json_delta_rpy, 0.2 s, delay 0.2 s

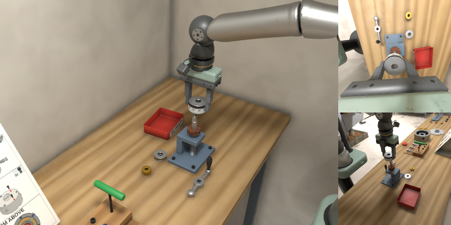R 536 15 201, 0 0 -100, 100 1 0, 54. Camera 146 790 747, 44 -70 -56, -84 -54 2

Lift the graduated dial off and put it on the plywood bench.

{"arm": {"position": {"x": -5.7, "y": -36.1, "z": -24.1}, "grip": 0.40}}
